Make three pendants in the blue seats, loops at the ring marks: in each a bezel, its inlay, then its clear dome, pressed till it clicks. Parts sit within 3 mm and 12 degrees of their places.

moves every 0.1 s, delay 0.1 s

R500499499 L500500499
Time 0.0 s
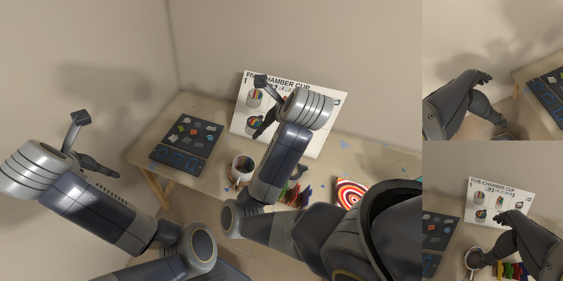C551 R541601350469593520559502581096t515488623i521606624m504606625r487607622l472604602e519618284 L424606314526592528590487458096t515512623i521394624m504394625r487393622l472396602e488606265

B504500494
B514500480
B528501463
B538501449
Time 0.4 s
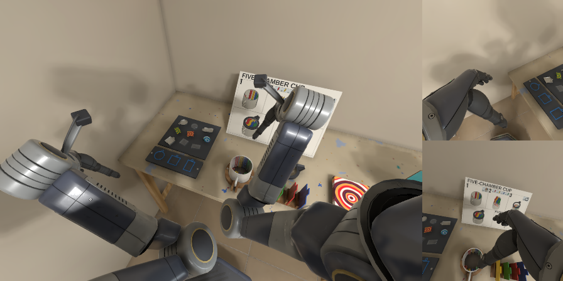C551 R541601352469593521559502581096t515488623i521606624m504606625r487607622l472604602e518618287 L424605315526592529590488458096t515512623i521394624m504394625r487393622l472396602e488606268

B543500441
B543500442
B537500450
B525500465
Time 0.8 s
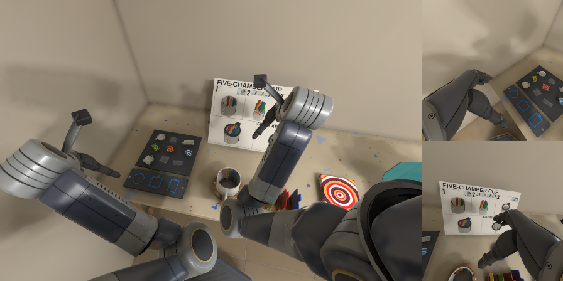C552 R541602350469593519559503581096t515488623i521606624m504606625r487607622l472604602e520618283 L425606314527592528590487458096t515512623i521394624m504394625r487393622l472396602e489605263

B511500483
L501497493
hold
hold
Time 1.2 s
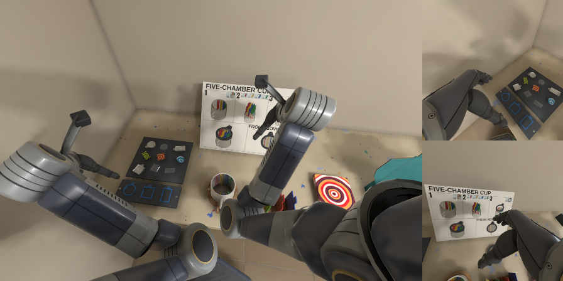C551 R541601350468593520559502581096t515488623i521606624m504606625r487607622l472604602e519618285 L425605313526592529590488458096t515512623i521394624m504394625r487393622l472396602e488606265

hold
hold
hold
hold
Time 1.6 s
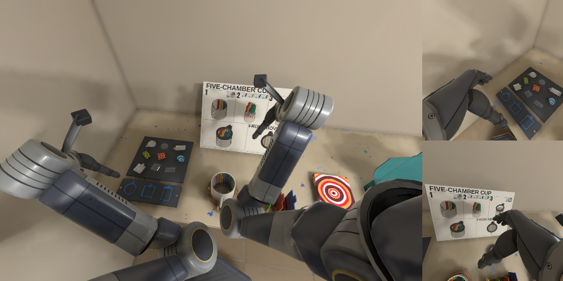C552 R541601351469593520559503581096t515488623i521606624m504606625r487607622l472604602e519618284 L424606314526592528590487458096t515512623i521394624m504394625r487393622l472396602e488606264

hold
hold
hold
L500499501
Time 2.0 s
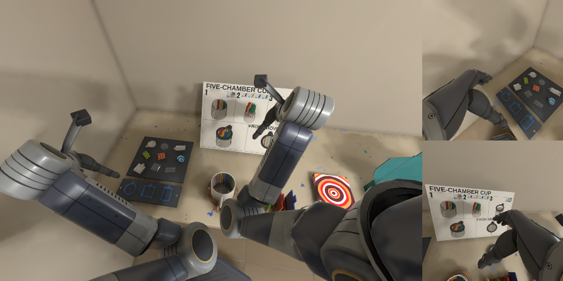C551 R541601351469593520559502581096t515488623i521606624m504606625r487607622l472604602e519618285 L424606314526592528590487458096t515512623i521394624m504394625r487393622l472396602e488606265

L500497503501500500500
L500495505502500500500e497501503
L500491508504501501500e494502504
L500488512505501501500e493502505
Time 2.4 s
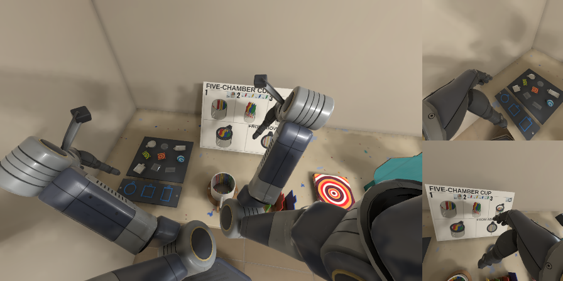C551 R541601350469593520559503581096t515488623i521606624m504606625r487607622l472604602e519618285 L424603317526592531590489457096t515512623i521394624m504394625r487393622l472396602e487606266

L501485516506501501500e492501507
L502482519506502502500e490502508
L503479521507503502500e488502510
L504477523508503502500e486502510
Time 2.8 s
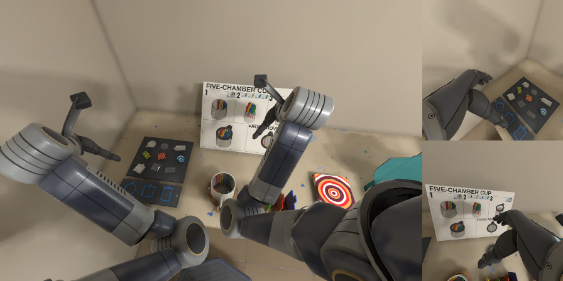C551 R541601351469593520559502581096t515488623i521606624m504606625r487607622l472604602e519618284 L425596326525589538588495454096t515512623i521394624m504394625r487393622l472396602e482606270

L505476524509503502500e484503510
L507475525509503503500e482503510
L509474525508504503500e480503511
L511474525507505504500e478502511
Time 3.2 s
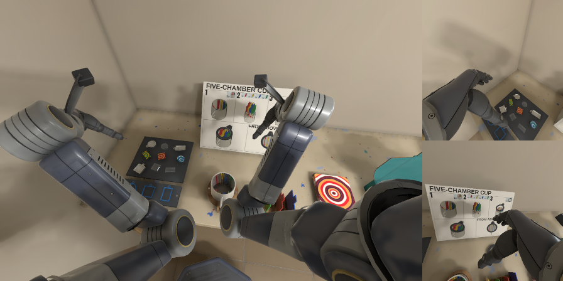C551 R541601350469593520559502581096t515488623i521606624m504606625r487607622l472604602e519618285 L428585337523585548586505449096t515512623i521394624m504394625r487393622l472396602e475607275

L512476525507505504500e476503510
L514479524506505504500e474503509
L516483523505505504500e473503509
L517488522503505505500e471503507
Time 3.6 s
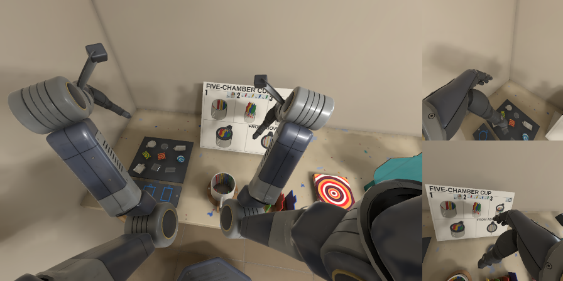C551 R541601350469593520559502581096t515488623i521606624m504606625r487607622l472604602e519618284 L434576349521582553581515444096t515512623i521394624m504394625r487393622l472396602e464608279

L517493520501505505500e470502506
L517499518500505505500e469501505
L516504516499504504500e468502504
L513506514499502503500e467500503
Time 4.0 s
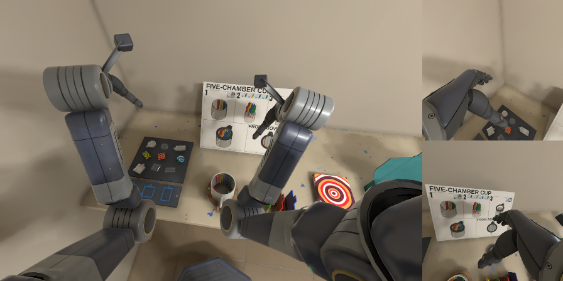C551 R541601350469593520559503581096t515488623i521606624m504606625r487607622l472604602e519618284 L441575357519584551576521439096t515512623i521394624m504394625r487393622l472396602e454608281

L509506511499501503500e467498502
L506508508499500503500e466497501
L503512506499499502500e466496500
L500516504497498502500e466495499
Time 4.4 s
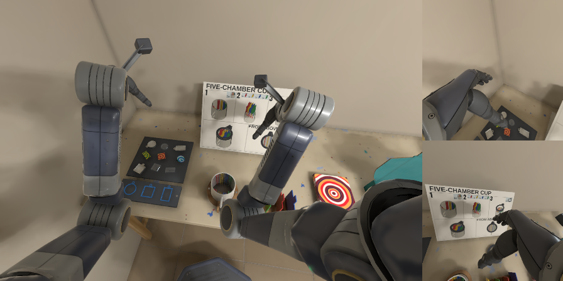C551 R541601350469593520559503581096t515488623i521606624m504606625r487607622l472604602e519618284 L445579362515586549575523438096t515512623i521394624m504394625r487393622l472396602e440607282

L496521502496498502500e467494497
L493525501495497502500e469495494
L491529499494496502500e471494493
L488531496494495503500e472494493
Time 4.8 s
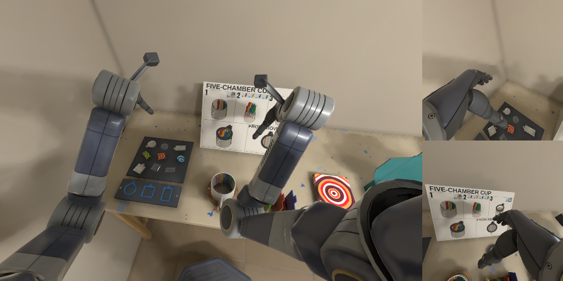C551 R541601350469593520559502581096t515488623i521606624m504606625r487607622l472604602e519618284 L442591363509590543577521440096t515512623i521394624m504394625r487393622l472396602e422605280

L485532494493495502500e473495492
L484532493493495502500e476494491
L483531491493494502500e478494491
L482530490493494502500e480495491
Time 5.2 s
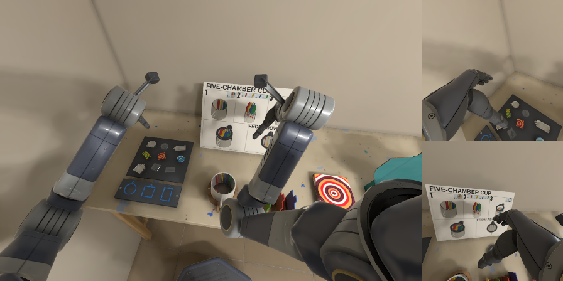C551 R541601350469593520559502581096t515488623i521606624m504606625r487607622l472604602e519618284 L434605360503594534582518445096t515512623i521394624m504394625r487393622l472396602e411603276

L482528489494494501500e483495491
L483525489495494501500e485495491
L485522489495495501500e488496493
L487518490495496501500e490496495
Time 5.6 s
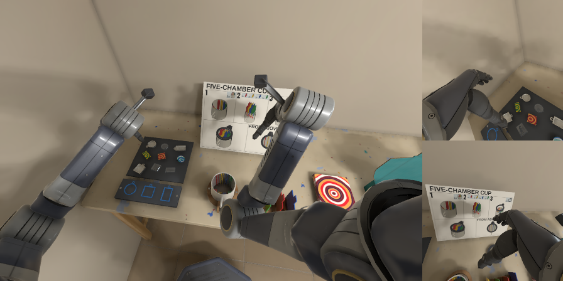C551 R541601350469593520559502581096t515488623i521606624m504606625r487607622l472604602e519618284 L427616356499596527585515450096t515512623i521394624m504394625r487393622l472396602e406601272

L490515491496497501500e492497496
L493511493498497501500e495498497
L495506495499498501500e497498498
L498502497
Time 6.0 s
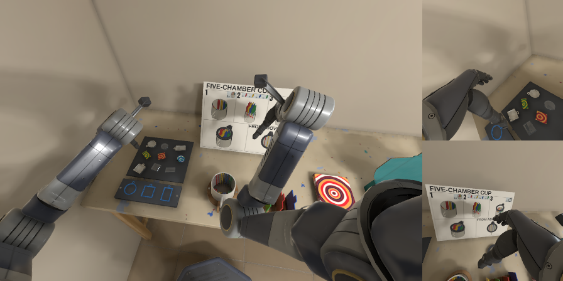C551 R541601350469593520559502581096t515488623i521606624m504606625r487607622l472604602e519618284 L423623352496597522588514454096t515512623i521394624m504394625r487393622l472396602e402600270

L500500498499500500500
hold
hold
hold
hold
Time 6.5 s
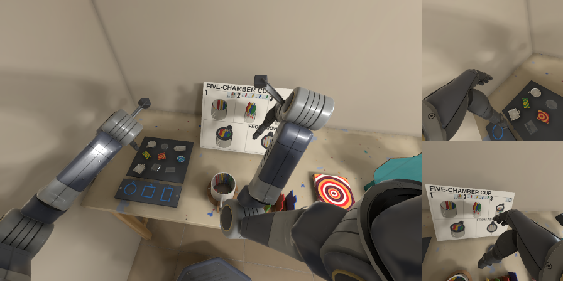C551 R541601350469593520559502581096t515488623i521606624m504606625r487607622l472604602e519618284 L423623352496598521588514454096t515512623i521394624m504394625r487393622l472396602e402600270

hold
L501498499
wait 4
Li501500500r500508501l500501501
Li502500500m501500500r500538496l502520507
Li502500500m502500500r502563471l505552498
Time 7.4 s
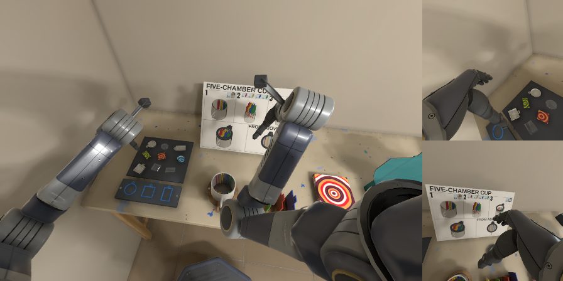C551 R541601350469593520559502581096t515488623i521606624m504606625r487607622l472604602e519618284 L423623352496598521588514454096t515512623i521394624m504394625r487395622l472396602e402600270

Lr502554450l507563471
Lr502527451l505542452
Lr501505472
Ll500500482
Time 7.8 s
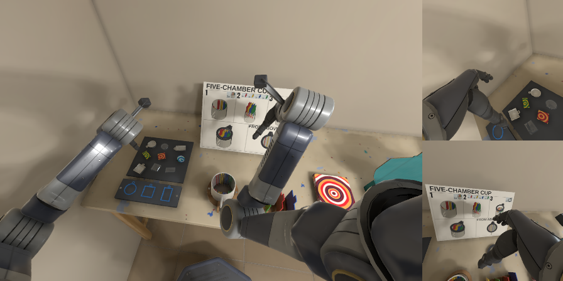C551 R541601350469593520559502581096t515488623i521606624m504606625r487607622l472604602e519618284 L423623352496598521588514454096t515512623i523394624m506394625r489460572l479463570e402600270

hold
Lt500492501i501511501m500508500r500500499l501499498
Lt500488501i501515501m500512500
L500499499499500500500t500488501i500513500m500512500
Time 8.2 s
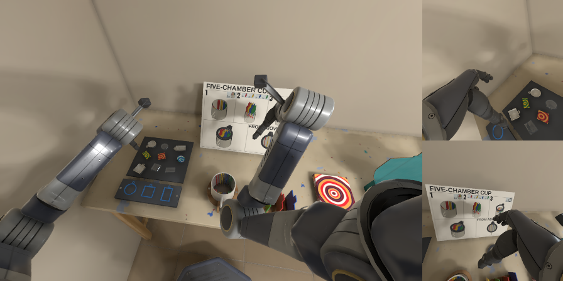C551 R541601350469593520559502581096t515488623i521606624m504606625r487607622l472604602e519618284 L423623352496598521588514454096t515511623i523397625m506395625r490460567l479462561e402600270

L500499499497500499500t500488500i500511500m500512500
L501500500495500499500t500487500i500512500m500512500
L501501500495500499500t500487500i500513500m500512500
L500508500495500499500t500488500i500505500m500512500
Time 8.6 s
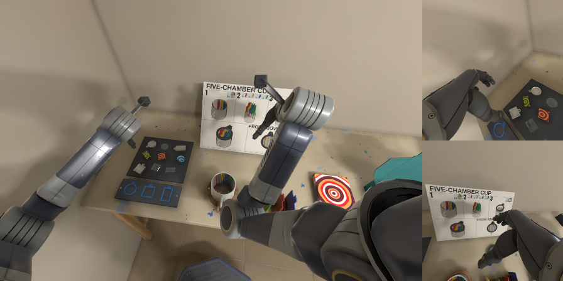C551 R541601350469593520559502581096t515488623i521606624m504606625r487607622l472604602e519618284 L423623352497599516588510453061t515492624i524418625m506414625r490460566l479461560e403599272

L500519500494500499500t500496500i500504500m500505500
L501532500494500499500t500497500m500504500
L501542500495500499500e506509497
L500547500495500499500t501488498i499507499m500507498r500499498l500500498
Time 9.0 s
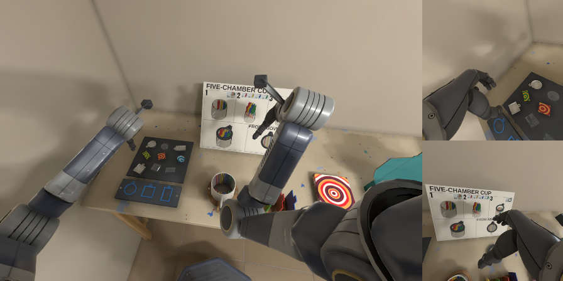C551 R541601350469593520559502581096t515488623i521606624m504606625r487607622l472604602e519618284 L423631352499600508588505453047t515485624i524423625m506422625r490460566l479461560e404600272

L500549500495500499500t500497500i500502500m500502500r500500499l500500499
L501547499496501499500t500501500i500499500m501499500
L501541499r500500501l500500501e508508497
L500531499e505505499
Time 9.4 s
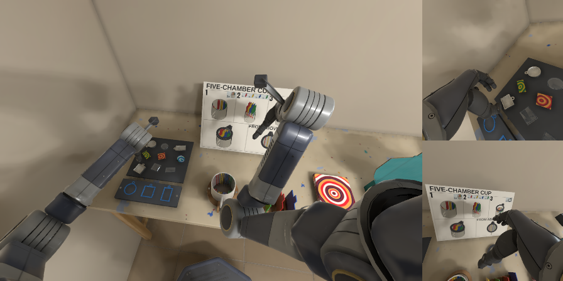C551 R541601350469593520559502581096t515488623i521606624m504606625r487607622l472604602e519618284 L423654352500600500588500452041t515481624i524425625m506424625r490460565l479461559e409606269

L500518499500500500500
L500507499
hold
hold
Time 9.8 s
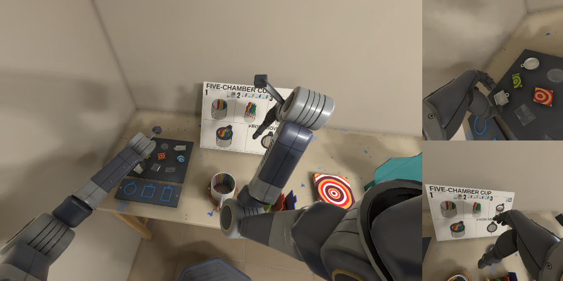C551 R541601350469593520559502581096t515488623i521606624m504606625r487607622l472604602e519618284 L423662352500600500588500452044t515483624i524424625m507423625r490460566l479461560e410607269

hold
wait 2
L501504499
L501509498
L501512498
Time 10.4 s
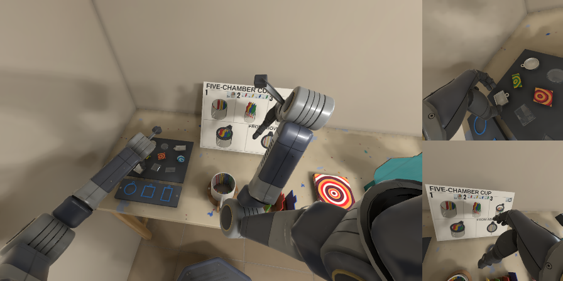C551 R541601350469593520559502581096t515488623i521606624m504606625r487607622l472604602e519618284 L423663352500600500588500452044t515483624i524424625m507423625r490460566l479461560e410608269

L500513499
L500511499
L500508499
L500506499
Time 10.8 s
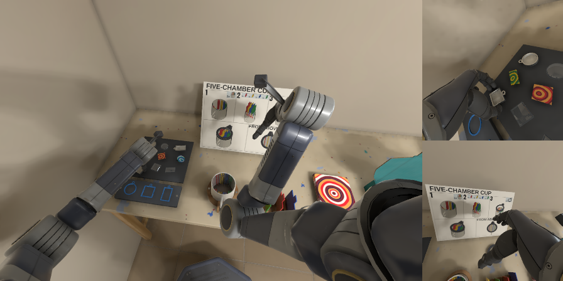C551 R541601350469593520559502581096t515488623i521606624m504606625r487607622l472604602e519618284 L423668352500600500588500452044t515483624i524424625m507423625r490460566l479461560e411609268

L500505499
L500504499
L500503499
hold
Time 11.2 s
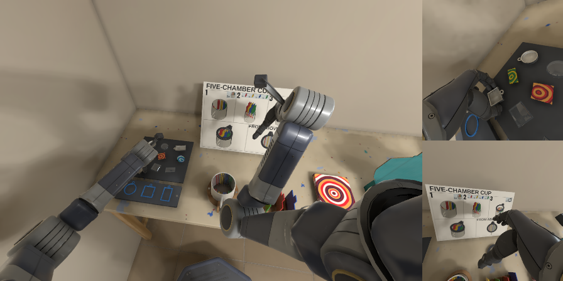C551 R541601350469593520559502581096t515488623i521606624m504606625r487607622l472604602e519618285 L423670352500600500588500452044t515483624i524424625m507423625r490460566l479461560e412609268

L501503499
hold
Lm499500501
Lt500495500i500503500m499504500
L500501499i500504500
L500500498i500504500m500505500
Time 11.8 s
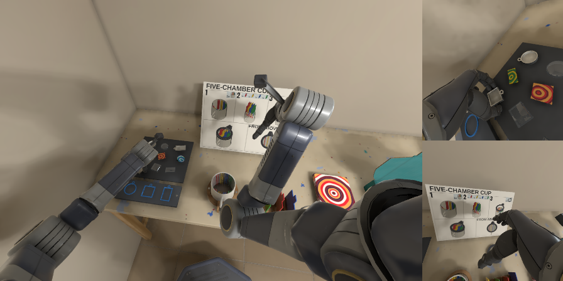C551 R541601351469593520559502581096t515488623i521606624m504606625r487607622l472604602e519618285 L423670353500600500588500452043t514483624i523425625m506425625r490460566l479461560e412609269

Lt500495500i500504500m500504500
Lt500496500i500504500m500504500
Lt500496500i500504500m500504500
Lt500499500i500499500m501500500
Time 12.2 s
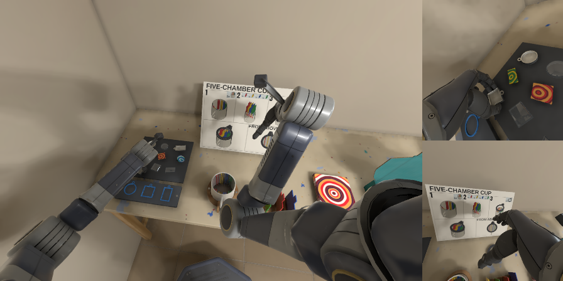C551 R541601350469593520559502581096t515488623i521606624m504606625r487607622l472604602e519618285 L423670352500600500588500452034t515479624i524430625m506430625r490460566l479461560e412609268

Lt500495499i500501499m500501499r500500499l500500499
L500499499t501491498i500503499m500503499r500500497l500500497
L500496499l501500497
L500491499t500492499i499504500m500504499r500500497
L500486499m500505499r500500497l501499498
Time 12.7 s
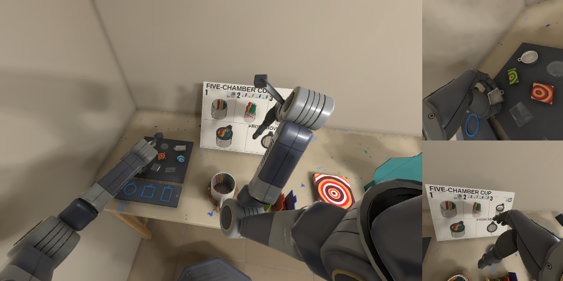C551 R541601350469593520559502581096t515488623i521606624m504606625r487607622l472604602e519618284 L423668352500600500588500452033t515477624i524429625m506429625r490460563l479460557e412609268

L501484499i499505499l501500498
L502486496500499500500r500500497l500500498e496495503
L505489492500497500500i500504499r500500497l500500498
L510494482500493501500
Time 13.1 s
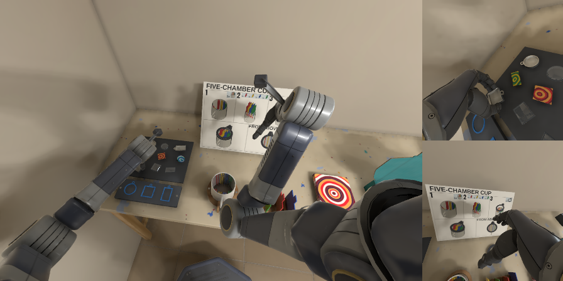C551 R541601350469593520559502581096t515488623i521606624m504606625r487607622l472604602e519618284 L424663351500600500589500454033t515478624i523430625m506430625r490460560l479460554e410608268

L516498472500490500500m500503499r500499497l500499498
L521500463500487500500
L523501459500485500500e511514489
L522503462500485500500m500504499r500499499l500499498e512512491
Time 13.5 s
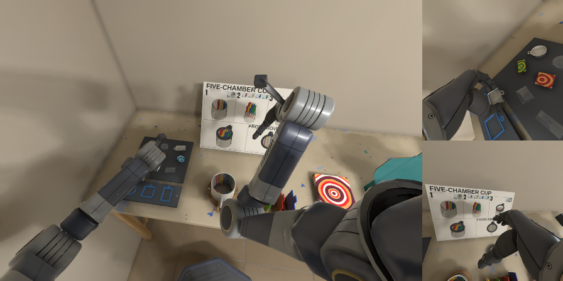C551 R541601350469593520559502581096t515488623i521606624m504606625r487607622l472604602e519618284 L431662338500600501595500468033t515478624i524430625m506430625r490459557l478459552e413612264

L519505467499487500500e512511492
L513505478499492500500
L507503489500496500500r499499499
L502502495
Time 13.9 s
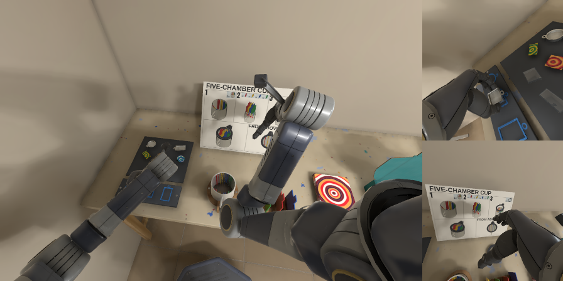C551 R541601350469593520559502581096t515488623i521606624m504606625r487607622l472604602e519618285 L438664327500600501599500484033t515478624i524430625m507430625r490458556l478458551e417617260

hold
hold
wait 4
L499502500
L498505500
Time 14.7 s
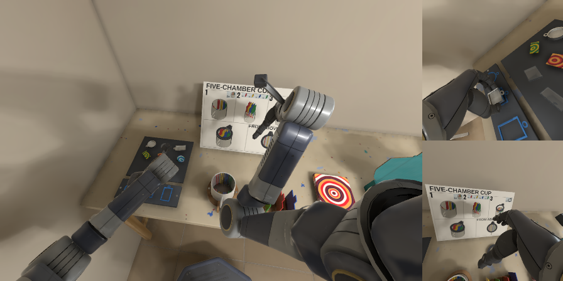C551 R541601350469593520559502581096t515488623i521606624m504606625r487607622l472604602e519618285 L438665326500600501599500484033t515478624i524430625m507430625r490458556l478458551e417618259

L499505500
L500504499
hold
hold
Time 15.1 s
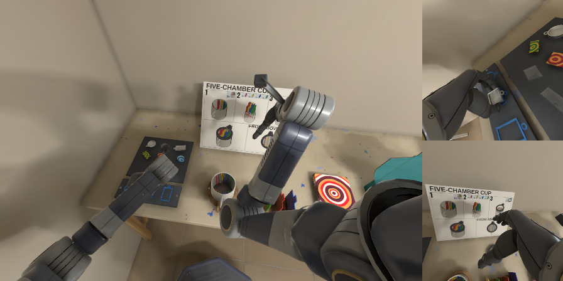C551 R541601350469593520559502581096t515488623i521606624m504606625r487607622l472604602e519618285 L438667326500600500599500484033t515478624i524430625m507430625r490458556l478458551e418618259

hold
Lt502492499i500503500r500499500
hold
hold
